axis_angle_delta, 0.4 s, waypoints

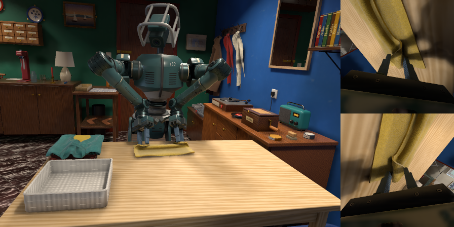R 378 -104 838, 68 3 -73, 54 65 53, 35. L 356 77 837, 66 3 -75, -62 60 -52, 35. Base. Camera 1381 -162 1229, -96 17 -23, 16 99 5

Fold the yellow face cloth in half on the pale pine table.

right position: -2.7 -3.9 -0.2; rotation: 0.43 0.59 -0.68 26.4
left position: -3.5 3.1 -0.1; rotation: -0.46 0.56 0.69 26.4
